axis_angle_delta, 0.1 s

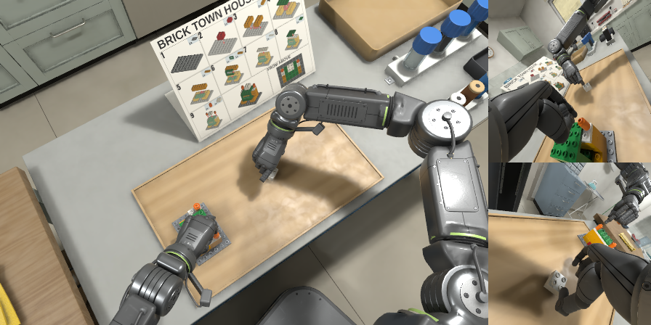R 488 -257 901, 0 1 -100, -23 97 1, 28, tips 13 11 90, 13 68 91, 6 36 62, -8 34 55, -18 33 50. L 466 -37 972, 2 -32 -95, -32 89 -31, 0, tips 17 -37 67, 15 -40 105, 5 -37 62, -8 -34 55, -19 -32 50. Base. Camera 323 29 1733, 25 -28 -93, -73 -68 1

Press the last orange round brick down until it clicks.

right position: 0.0 -0.3 -0.9; rotation: -0.72 -0.19 0.66 0.4; gripper: 2.8; thumb: -0.1 0.0 0.0; index: 0.0 0.0 0.0; middle: 0.0 0.0 0.0; ring: 0.0 0.0 0.0; little: 0.0 0.0 0.0
left position: 0.0 0.0 0.0; thumb: 0.0 0.0 0.0; index: 0.0 0.0 0.0; middle: 0.0 0.0 0.0; ring: 0.0 0.0 0.0; little: 0.0 0.0 0.0
base: 0.0 0.0 0.0
